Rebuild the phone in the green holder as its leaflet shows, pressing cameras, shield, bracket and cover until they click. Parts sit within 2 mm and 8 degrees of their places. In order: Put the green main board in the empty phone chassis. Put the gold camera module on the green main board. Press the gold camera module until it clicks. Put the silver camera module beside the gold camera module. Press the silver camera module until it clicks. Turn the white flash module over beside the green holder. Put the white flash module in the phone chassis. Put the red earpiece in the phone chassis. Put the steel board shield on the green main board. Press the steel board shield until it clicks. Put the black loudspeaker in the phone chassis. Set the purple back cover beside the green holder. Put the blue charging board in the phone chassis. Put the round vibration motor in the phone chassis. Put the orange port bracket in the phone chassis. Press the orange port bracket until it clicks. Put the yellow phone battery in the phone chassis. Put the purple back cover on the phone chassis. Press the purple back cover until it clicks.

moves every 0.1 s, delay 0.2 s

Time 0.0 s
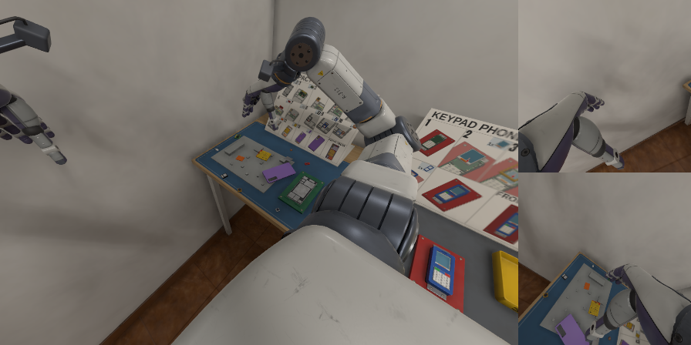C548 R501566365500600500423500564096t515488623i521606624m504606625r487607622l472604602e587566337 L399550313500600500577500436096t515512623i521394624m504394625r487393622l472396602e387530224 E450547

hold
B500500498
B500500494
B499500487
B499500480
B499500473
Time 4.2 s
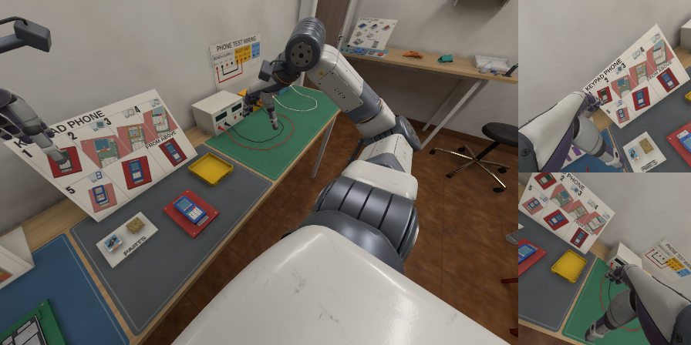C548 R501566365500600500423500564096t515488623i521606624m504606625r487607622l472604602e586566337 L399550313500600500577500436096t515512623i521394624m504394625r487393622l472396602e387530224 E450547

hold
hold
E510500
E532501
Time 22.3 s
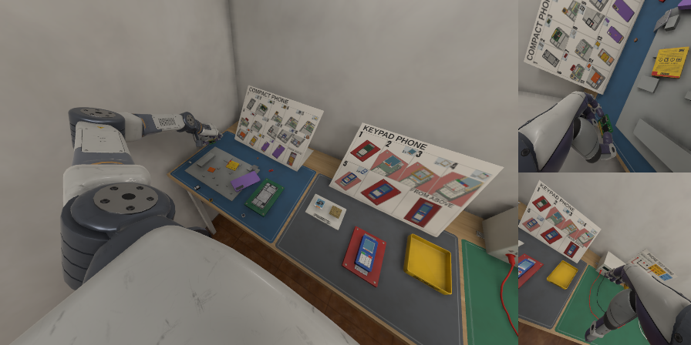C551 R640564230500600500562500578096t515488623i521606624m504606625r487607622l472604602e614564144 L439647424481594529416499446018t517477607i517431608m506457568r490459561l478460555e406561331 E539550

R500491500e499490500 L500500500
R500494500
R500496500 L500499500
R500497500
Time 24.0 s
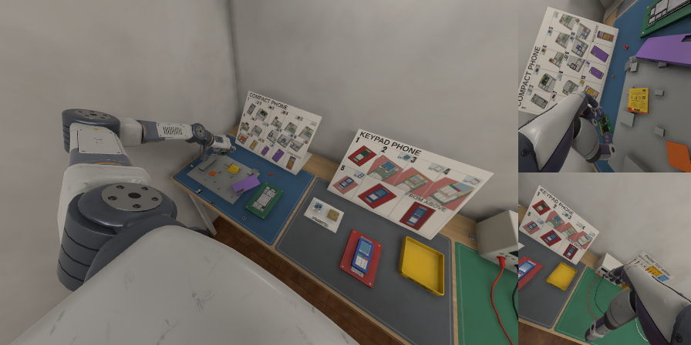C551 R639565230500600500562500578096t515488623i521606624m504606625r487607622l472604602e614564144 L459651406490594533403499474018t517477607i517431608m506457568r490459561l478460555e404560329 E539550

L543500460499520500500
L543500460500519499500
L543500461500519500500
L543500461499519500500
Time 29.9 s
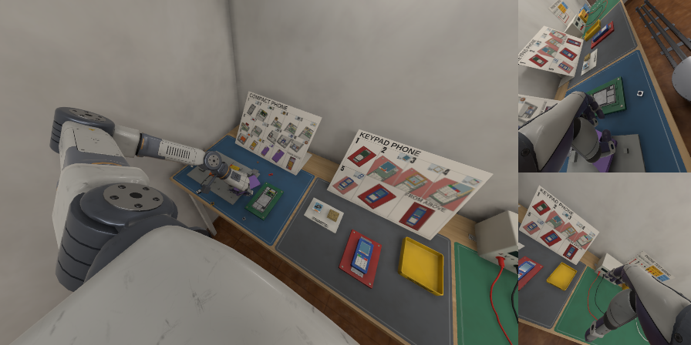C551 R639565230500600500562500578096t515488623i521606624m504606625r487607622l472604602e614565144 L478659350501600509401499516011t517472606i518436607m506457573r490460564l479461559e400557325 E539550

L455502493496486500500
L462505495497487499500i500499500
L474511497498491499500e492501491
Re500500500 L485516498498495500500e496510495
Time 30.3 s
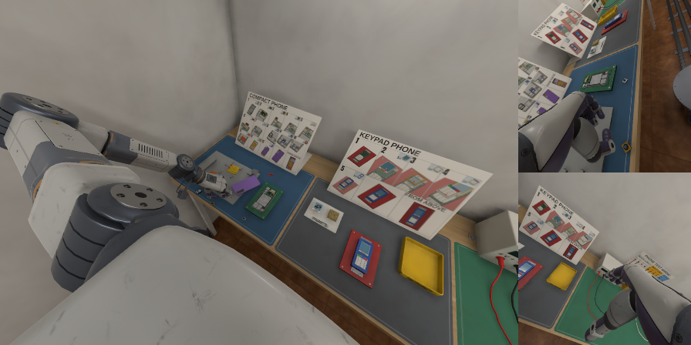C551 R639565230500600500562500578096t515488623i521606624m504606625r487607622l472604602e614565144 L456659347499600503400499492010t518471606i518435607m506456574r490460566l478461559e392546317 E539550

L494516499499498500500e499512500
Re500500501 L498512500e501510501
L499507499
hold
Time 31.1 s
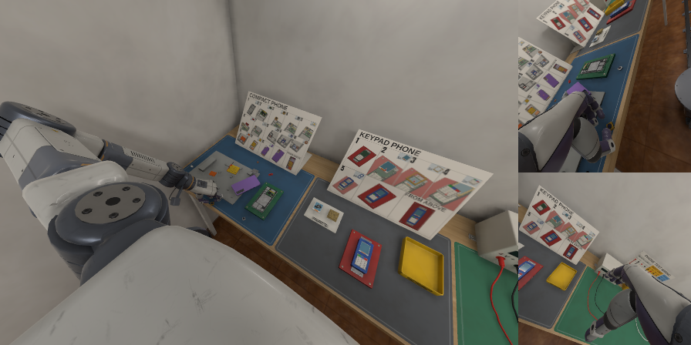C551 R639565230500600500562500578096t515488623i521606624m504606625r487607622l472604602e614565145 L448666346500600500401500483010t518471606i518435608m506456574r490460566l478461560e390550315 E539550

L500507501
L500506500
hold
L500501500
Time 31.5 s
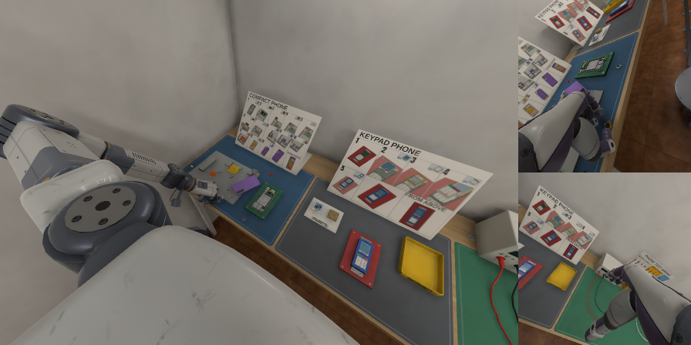C551 R639565230500600500562500578096t515488623i521606624m504606625r487607622l472604602e614565144 L448668346500600500401500483010t518471606i518435608m506456574r490460566l478461560e391552315 E539550

hold
hold
L499500500500500501500
hold
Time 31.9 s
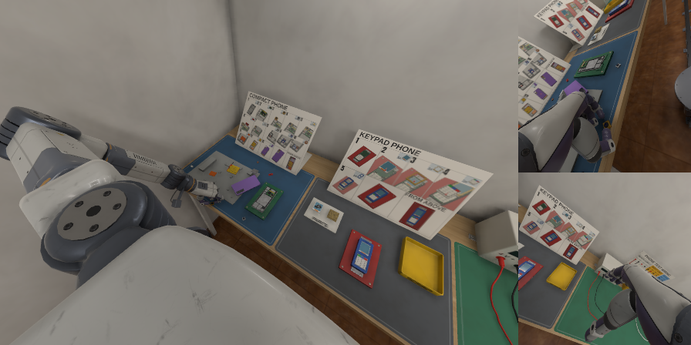C551 R639565230500600500562500578096t515488623i521606624m504606625r487607622l472604602e614565145 L448669346500600500401500483010t518471606i518435608m506456574r490460566l478461560e391553315 E539550

L500501500
hold
hold
hold
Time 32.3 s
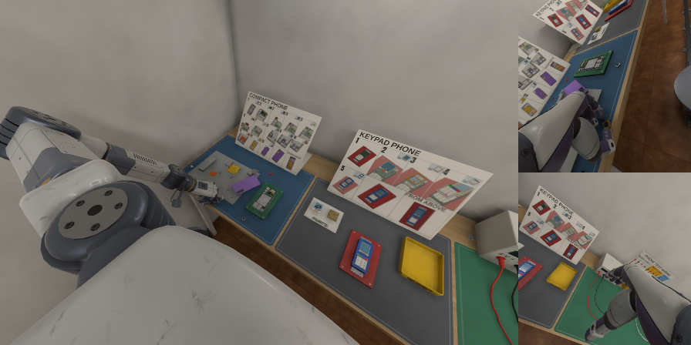C551 R639565230500600500562500578096t515488623i521606624m504606625r487607622l472604602e614565144 L448669346499600500401499483010t518471606i518435608m506456574r490460566l478461560e391553315 E539550

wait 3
R500501500 L500501500
R500503500 L500504500
R500505500 L500505500
hold
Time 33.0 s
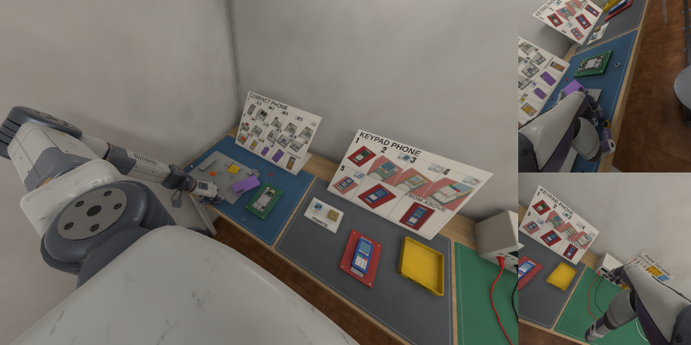C551 R639565230500600500562500578096t515488623i521606624m504606625r487607622l472604602e614565144 L448670346499600500401499483010t518471606i518435608m506456574r490460566l478461560e391553315 E539550

hold
hold
Lt499495500i500505500
hold
Lt500496500
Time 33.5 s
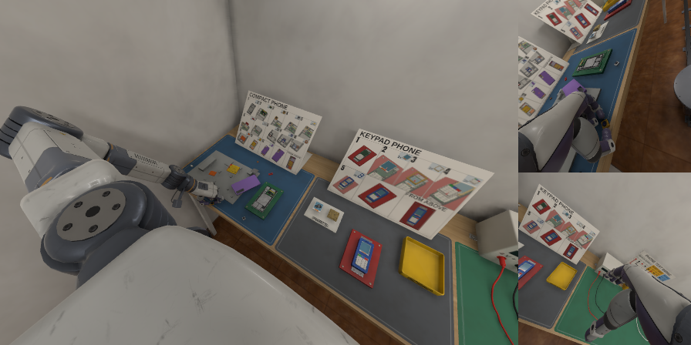C551 R639566230500600500562500578096t515488623i521606624m504606625r487607622l472604602e614565144 L448670346498600500401499483010t518471606i518435608m506456574r490460566l478461560e391553316 E539550

Lt500498500i500505500
Li500505500
Lt500502500i500501500
Lt500500499i500501499m500500499r500500499l501500499
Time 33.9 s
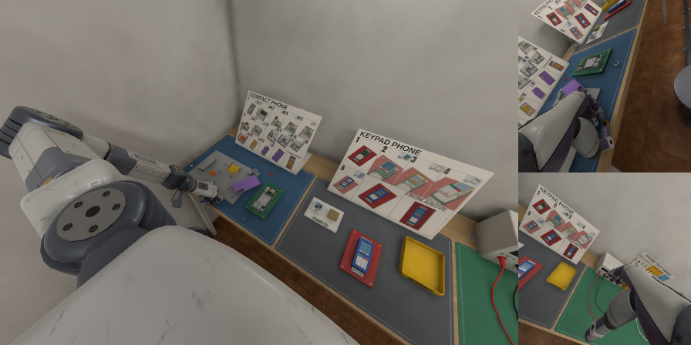C551 R639566230500600500562500578096t515488623i521606624m504606625r487607622l472604602e614565144 L448670346499600500401499483003t517466606i518440608m506456574r490460566l478461560e391553316 E539550

L500501500499500500500t501498498i501502498m500500497r500500497l501500497
L500497500t501496498i501505498
L500489500m500500497r500500497
L504479501500499500500t500497499m500500497r500500497l501500498
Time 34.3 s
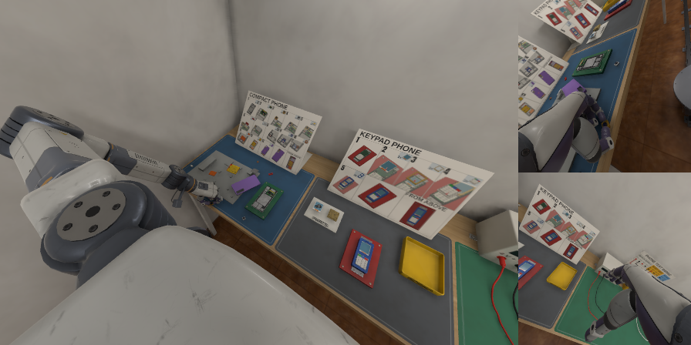C551 R639566230500600500562500578096t515488623i521606624m504606625r487607622l472604602e614565144 L448670346498600499401498483003t518467606i518441608m506456572r490460564l479461558e391553316 E539550

L510470503500497500500m500500497l501500498
L514473505500495500500m500500497r500500497l500500498
L516485505500494500500m500500497l500500498
L518495506500493500500
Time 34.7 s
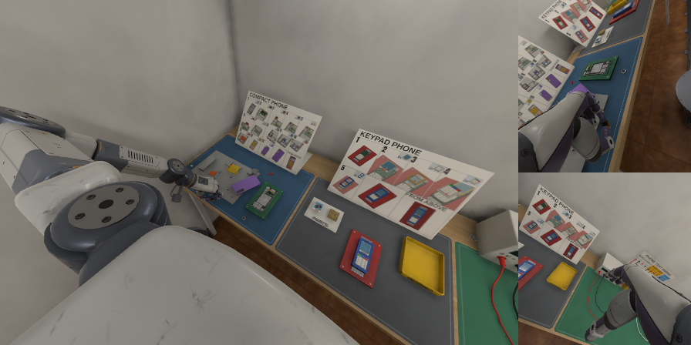C551 R639566230500600500562500578096t515488623i521606624m504606625r487607622l472604602e614565145 L451660347499600500402499480003t518467607i518442608m506456568r490460561l479461555e388550311 E539550

L518499506500494500500m500499498r500499499l500499498
L517499505500494500500
L517499505500494500500
L517499504500493500500m500500499r500499499l500499499
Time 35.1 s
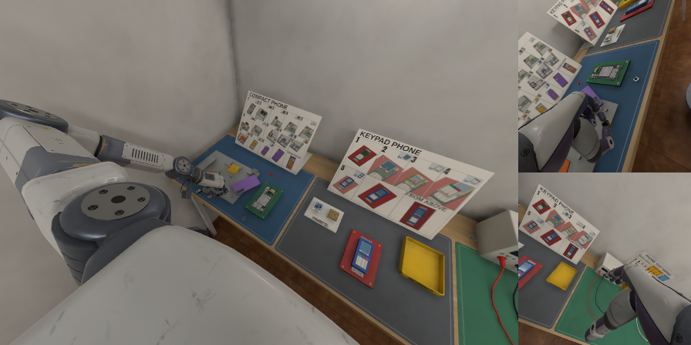C551 R639566230500600500562500578096t515488623i521606624m504606625r487607622l472604602e614565144 L458658349498600499404498472003t518467607i518442608m506456566r490460559l478460553e390548313 E539550

L518499504500493500500
L517499505500494500500
L517500506500494500500r500498499
L517500505500494500500
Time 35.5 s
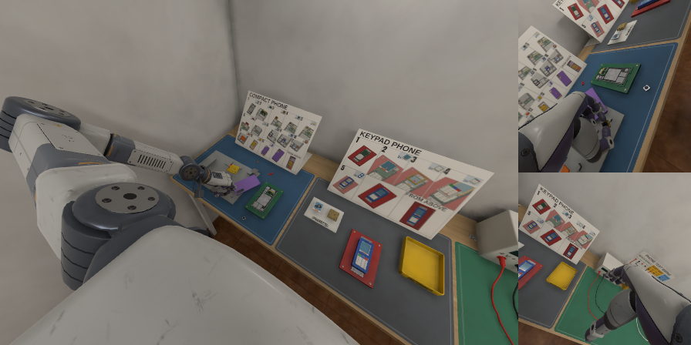C551 R639566230500600500562500578096t515488623i521606624m504606625r487607622l472604602e614565145 L465657351499600499407498463004t518467607i518442608m506455564r490459558l478459552e393549318 E539550

L516500505500493500500
L516500506500493500500
L517500506501493500500
L529500509500490500500
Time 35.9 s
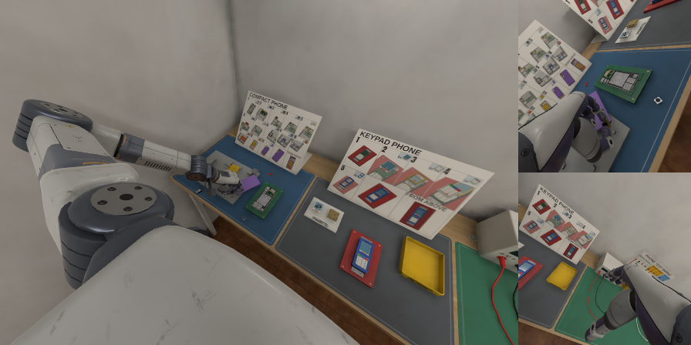C551 R639566230500600500562500578096t515488623i521606624m504606625r487607622l472604602e614565144 L472657353499600499411498455004t518467607i518442608m506455564r490457557l478459552e395552321 E539550

L546500514500483500500e523525520
L556499518500480500500
L556500517500480500500
L551500516501482500500
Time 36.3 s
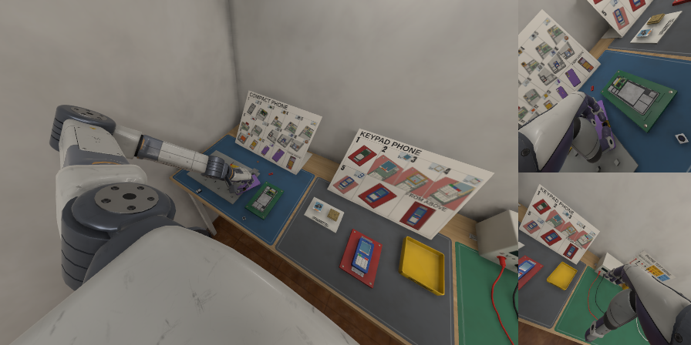C551 R639565230500600500562500578096t515488623i521606624m504606625r487607622l472604602e614565145 L488657357499600499421498439004t518467607i518442608m506455564r490457557l478459552e402558327 E539550

L543503512501484500500
L531508509500488500500
L520514506500492500500
L511516503
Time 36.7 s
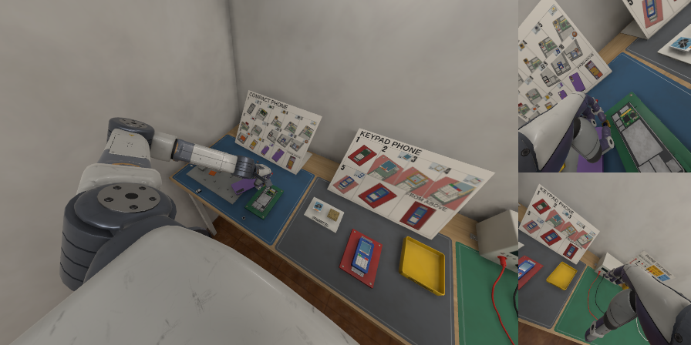C551 R639565230500600500562500578096t515488623i521606624m504606625r487607622l472604602e614565144 L507658363499600499439499421004t518467607i518442608m506455564r490457557l478459552e417570336 E539550

L504513501
L500508500
hold
hold
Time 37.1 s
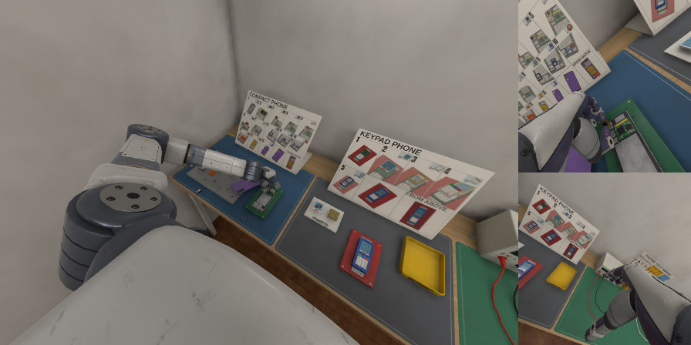C551 R639565230500600500562500578096t515488623i521606624m504606625r487607622l472604602e614565144 L511664365499600498443498418004t518467607i518442608m506455564r490457557l478459552e423576337 E539550

hold
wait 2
L500502500t499496498
hold
L500502500
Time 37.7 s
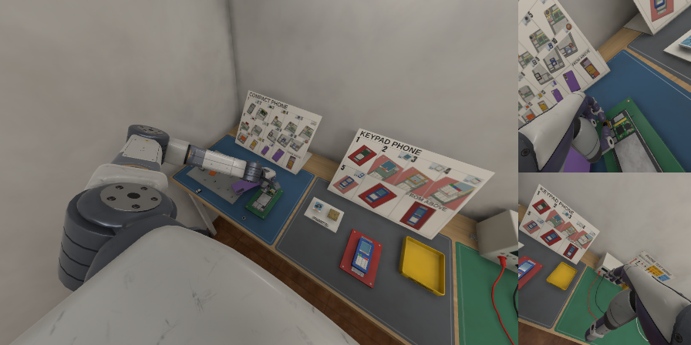C551 R639565230500600500562500578096t515488623i521606624m504606625r487607622l472604602e614565144 L511664365499600499443498418004t518467607i518442608m506455564r490457557l478459552e424577337 E539550

L500502500
L500503500
hold
L500502500
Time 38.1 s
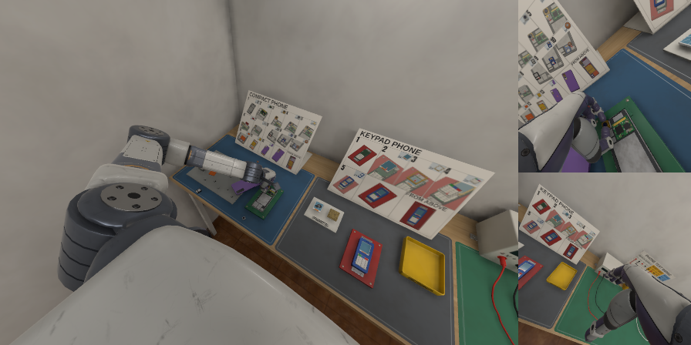C551 R639565230500600500562500578096t515488623i521606624m504606625r487607622l472604602e614565144 L511665365499600499443498418004t517467607i518442608m506455564r490457557l478459552e424577337 E539550

hold
hold
Li500504498
Lt500498499i500502499
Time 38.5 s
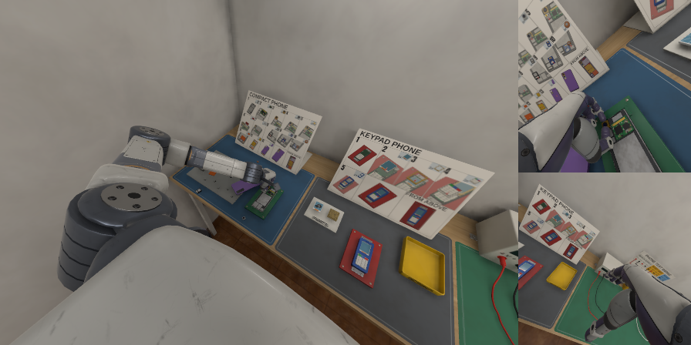C551 R639565230500600500562500578096t515488623i521606624m504606625r487607622l472604602e614565145 L511666365499600499443498418004t517467607i518441608m506455564r490457557l478459552e424578337 E539550

Lt500501500i500499500
Lt500503501i500497500
Lt500505501i500495500
Lt500503500i499495500m500501503r500501502l500500502
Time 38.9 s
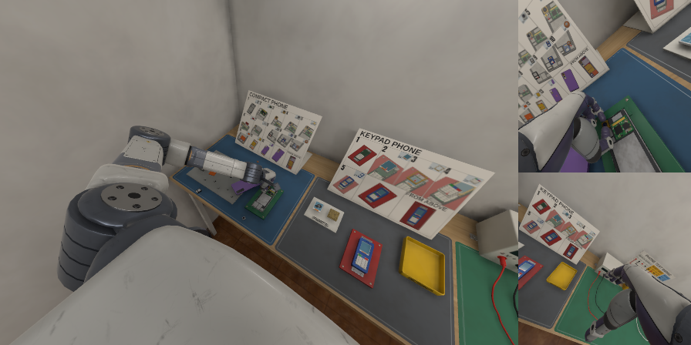C551 R639565230500600500562500578096t515488623i521606624m504606625r487607622l472604602e614565145 L511666365499600499443498418004t517467607i518441608m506455564r490457557l478459552e424578337 E539550

L500500500m500500506r500502504
Lm500500506r500500504l501502505
Lm500500506r500500504l500501503
L500499500r500500503l500500503
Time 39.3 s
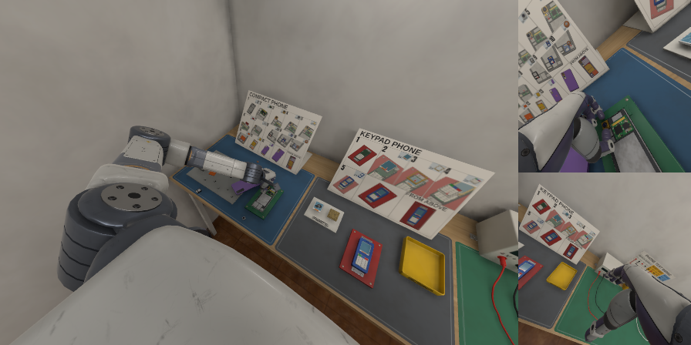C551 R639565230500600500562500578096t515488623i521606624m504606625r487607622l472604602e614565144 L511666365499600499443498418010t517471607i517436608m506456569r490459560l478459554e424578337 E539550

L500497500l500500502
L500495501m500500502r500500502
L499495501
Lt501500500r500500502l501500501
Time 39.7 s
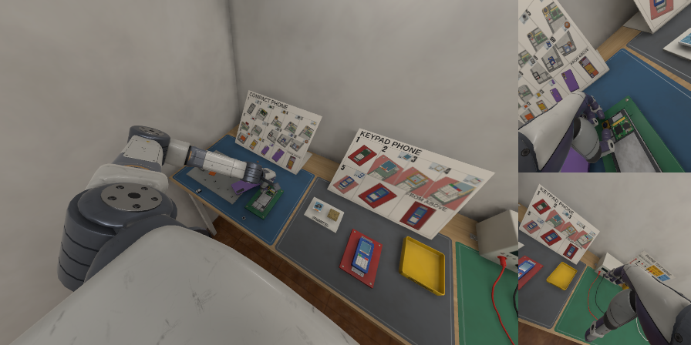C551 R639565230500600500562500578096t515488623i521606624m504606625r487607622l472604602e614565144 L511665365499600499442498418010t517471607i517435608m507456573r490459563l478460558e424578337 E539550

Lr500501501
Ll500500501
Lr500501501
Lt500497500i501503500
Lt500495500i501506500
hold
Lt500497500i501506500
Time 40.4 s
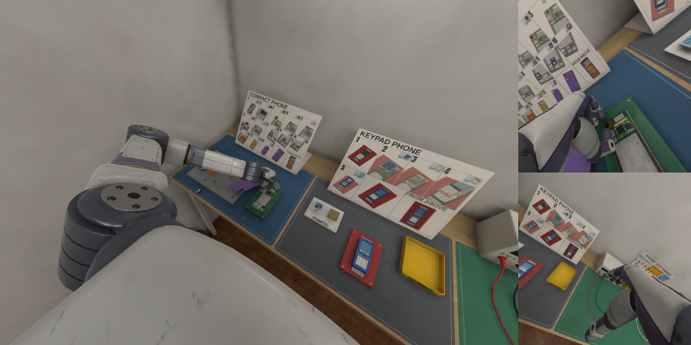C551 R639565230500600500562500578096t515488623i521606624m504606625r487607622l472604602e614565144 L511664365499600499443498418009t518471607i518436608m507456574r490460566l478460559e423577337 E539550

Li501506500
Lt500498500i501506500
Lt500498499i500506499
Lt500497499
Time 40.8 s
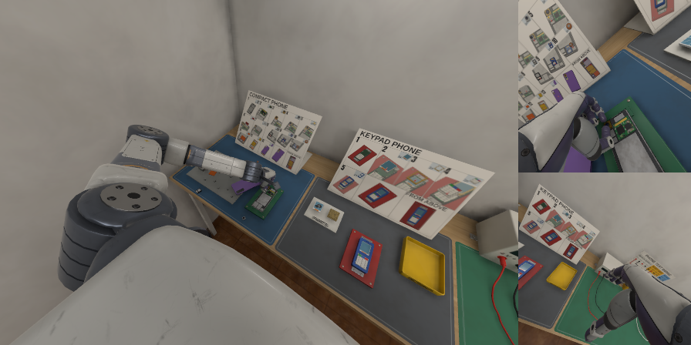C551 R639565230500600500562500578096t515488623i521606624m504606625r487607622l472604602e614565144 L511664365499600499443498418001t518466607i519443609m507456574r490460566l478460559e423577337 E539550

L500502500t500497500
L500505500t500497500
L500507500t500496500
L499507500t500496500
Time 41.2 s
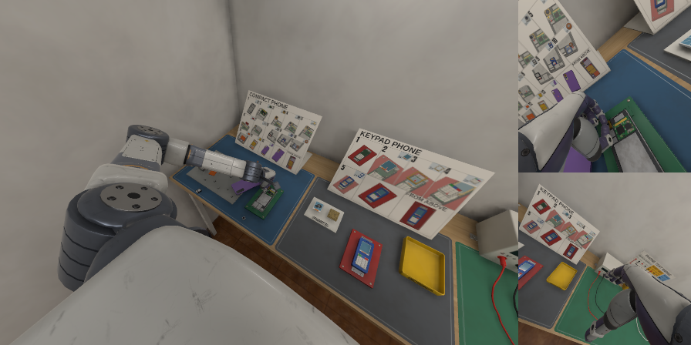C551 R639565230500600500562500578096t515488623i521606624m504606625r487607622l472604602e614565145 L511664365499600499443498418000t518463606i519449608m507456574r490460566l478460559e424577337 E539550

L499509500t500496500
L499511500
L499511500
Lt500497501
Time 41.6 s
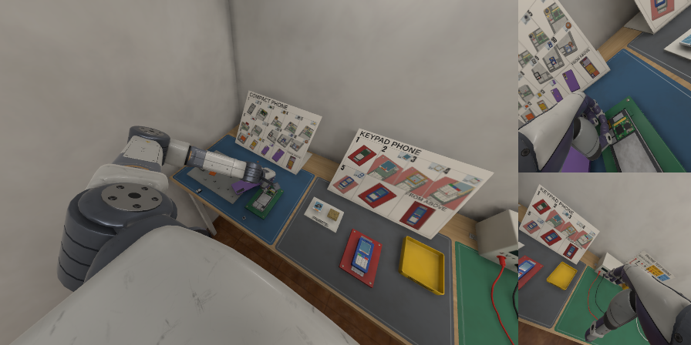C550 R640565230500600500562500578096t515488623i521606624m504606625r487607622l472604602e614565145 L512665366500600499443499418000t518461606i519449607m507456574r490460566l478460559e424578338 E539550

hold
Lt500499500i500501500
Lt501496498i501504498m500500497r500500497l501500498
L501501502500500500500t501493496i501507496m500500498
L500499501499500501500t501495498i501504498m500500498
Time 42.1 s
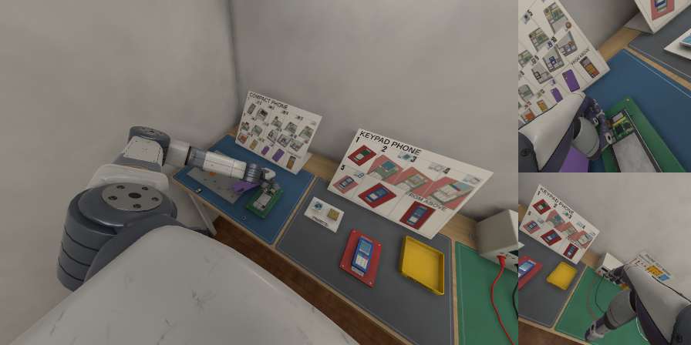C550 R639565230500600500562500578096t515488623i521606624m504606625r487607622l472604602e614565145 L512666366500600499443499418000t517461605i519449606m507456574r490460566l478460559e424578338 E539550

L500497500t500502500i499496501m500500501r500500501l500500501
L496489494500502501500t500508501i498489501r500500502
L492478488501505500500t500510502i498488502m500500502l500500502
L484479477501509500500t500508501i499491501r500500501
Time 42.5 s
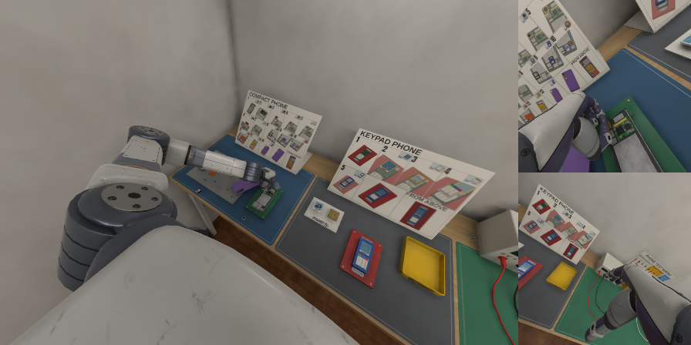C551 R639565230500600500562500578096t515488623i521606624m504606625r487607622l472604602e614565144 L511665365499600498442498418000t518461605i519447606m507456573r490460564l479460558e424577337 E539550

L475488464500514500500
L469497456500517500500t500501500
L468499454500518499500
L469500456500517499500
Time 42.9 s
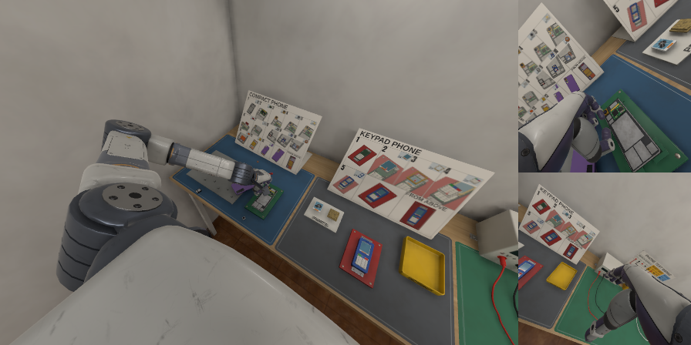C551 R639565230500600500562500578096t515488623i521606624m504606625r487607622l472604602e614565144 L503658353499600500430499428008t518470606i518437608m507456574r490460566l479461559e414571334 E539550

L471501459499516500500
L475503464499514500500
L480506470500512500500
L486511479500509500500
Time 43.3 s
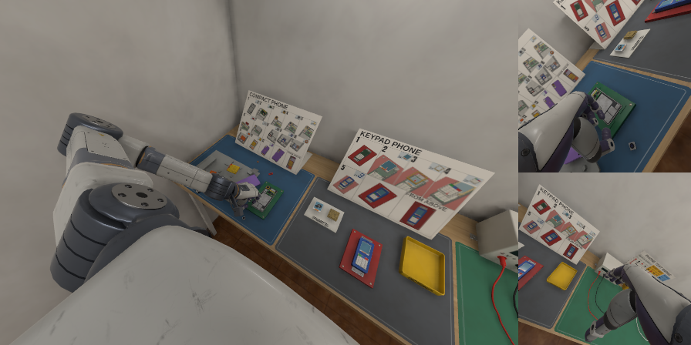C551 R639565230500600500562500578096t515488623i521606624m504606625r487607622l472604602e614565145 L490658335499600500415499448008t518470606i518437608m507456574r490460566l479461559e403563327 E539550

L491516488499505500500
L496516496
L499513499
L501508500500500500500
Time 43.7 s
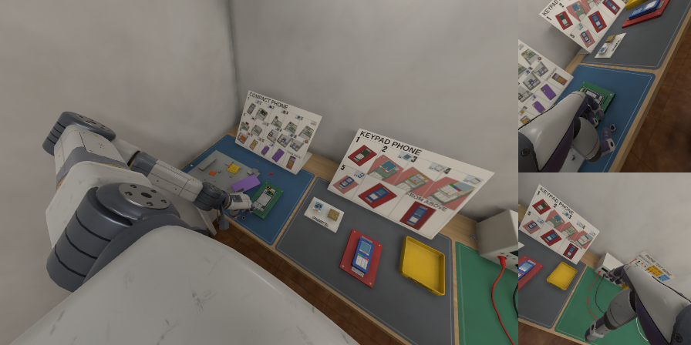C551 R639565230500600500562500578096t515488623i521606624m504606625r487607622l472604602e614565145 L485663327499600500410499457008t518470606i518437608m507456574r490460566l479461559e400561325 E539550

hold
hold
L499503500
L499506501
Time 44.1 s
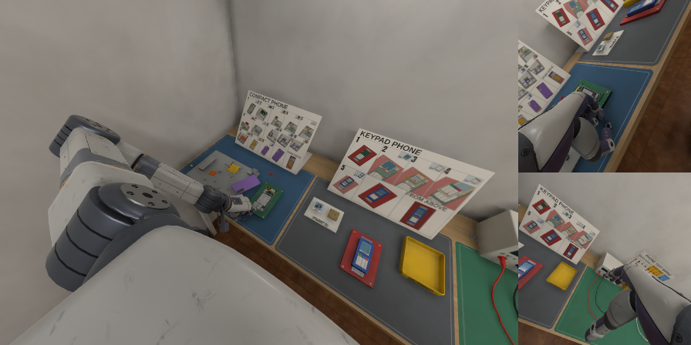C551 R639565230500600500562500578096t515488623i521606624m504606625r487607622l472604602e614565144 L485666327499600500410499457008t518470606i518437608m507456574r490460566l479461559e401563325 E539550

L500507501500501500500
L500507501
L499506500
L499504500
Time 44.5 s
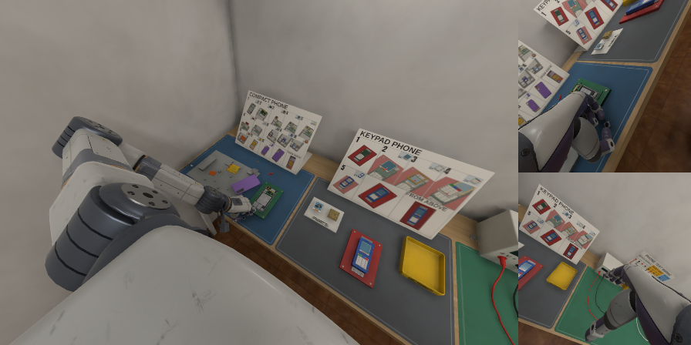C551 R639565230500600500562500578096t515488623i521606624m504606625r487607622l472604602e614565144 L485668327500600500409500458008t518470606i518437608m507456574r490460566l479461559e401564325 E539550

L500502500
hold
hold
Lt500495500i500505500
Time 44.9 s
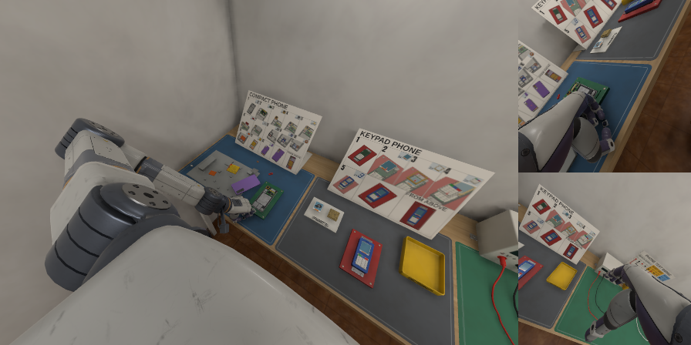C551 R639565230500600500562500578096t515488623i521606624m504606625r487607622l472604602e614565144 L485670327499600500409499458008t518470606i518437608m507456574r490460566l479461559e402566325 E539550

hold
Li501505500
Lt500498500i501505500
Li501505500
Lt500502499i500501499
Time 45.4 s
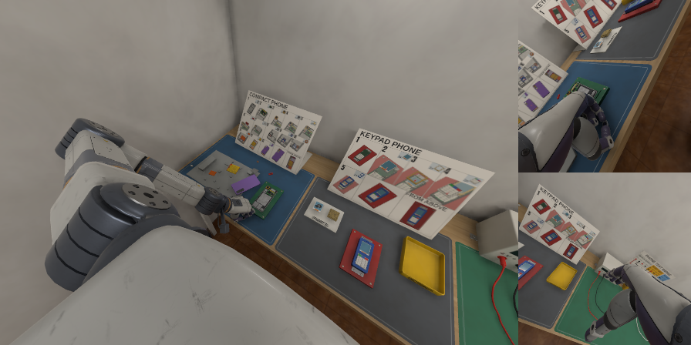C551 R639565230500600500562500578096t515488623i521606624m504606625r487607622l472604602e614565145 L485669327499600500409499458001t518465607i518441608m507456574r490460566l479461559e402566325 E539550

Lt500499498i500502498m500500498r500500498l500500499
Lt500498498m500500497r500500497l500500497
L500499500t500496498i500503499m500500497
L500494500m500500497r500500497
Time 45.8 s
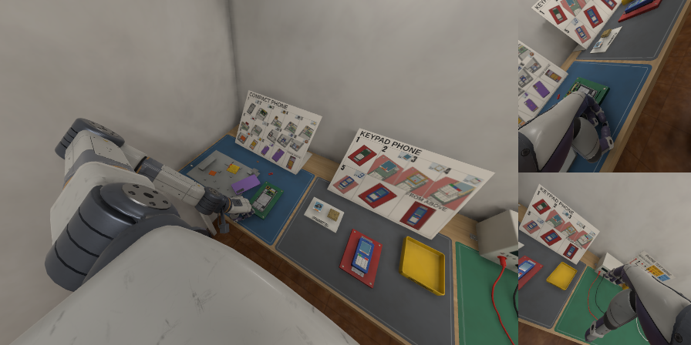C551 R639565230500600500562500578096t515488623i521606624m504606625r487607622l472604602e614565144 L485669327499600500409499458002t517467606i519443607m507456573r491460565l479460559e402566325 E539550

L500486501i501504498m500500497r500500497l501499498
L502477503500502499500t501496499i501505498m500500497l501499498
L505472505500506499500m500500497r499500497l500499498
L508479511500510500500
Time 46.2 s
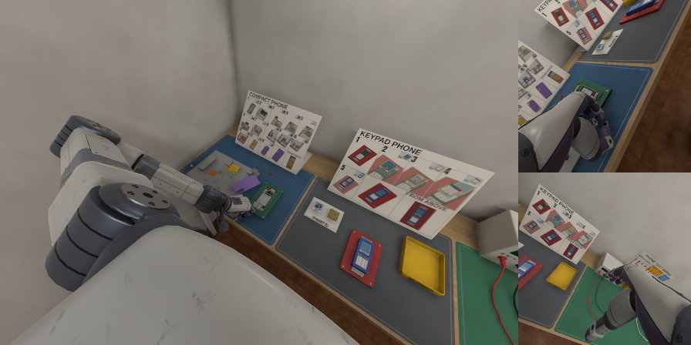C551 R639565230500600500562500578096t515488623i521606624m504606625r487607622l472604602e614565144 L485665328499600500409500458001t517466606i518443608m507456569r491460561l479460555e401564325 E539550

L511490515500513501500m500500497r500499498l500500498
L513495518500515500500e509498510
L514496518499516500500
L514496519500516500500m500499499r499499499l500499499
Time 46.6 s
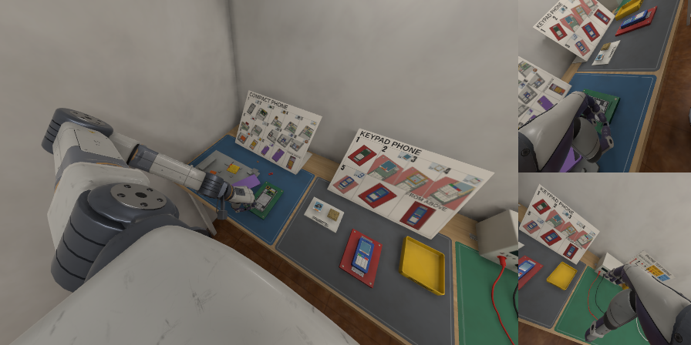C551 R639565230500600500562500578096t515488623i521606624m504606625r487607622l472604602e614565145 L488658332499600500404500473002t518466607i519443608m507456566r490460558l478459553e400559325 E539550

L514497518500516500500
L513499518500516500500
L513500518500516500500
L513500518500516500500
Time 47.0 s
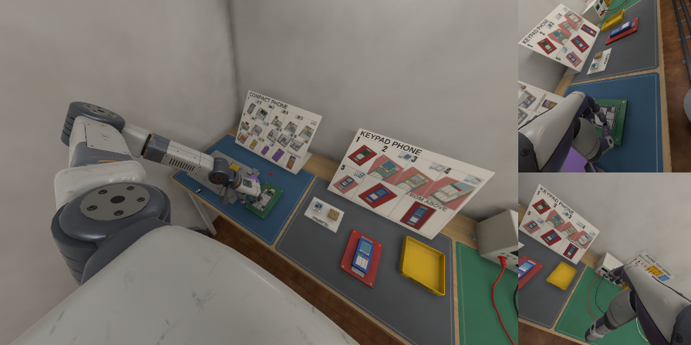C551 R639565230500600500562500578096t515488623i521606624m504606625r487607622l472604602e614565145 L494656340499600500400499496002t518466607i519444608m507455565r490458557l478459552e405558330 E539550

L517500523500520500500
L522500530500526500500
L525501532500528500500
L523504529500526500500
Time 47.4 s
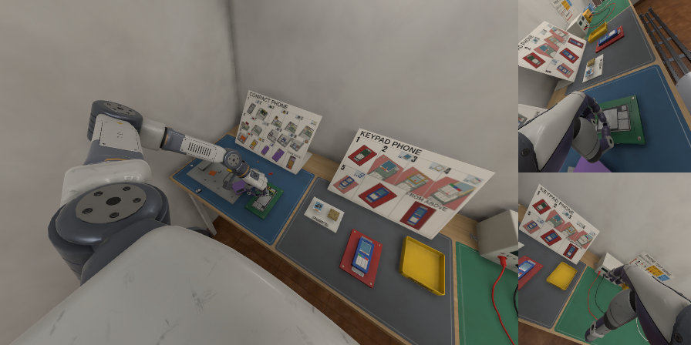C551 R639565230500600500562500578096t515488623i521606624m504606625r487607622l472604602e614565145 L501657350499600501403499523002t518466607i519444608m507455564r490458557l478458552e414560336 E539550

L517509521500519500500
L510514513500511500500
L504515506500506500500
L501512502
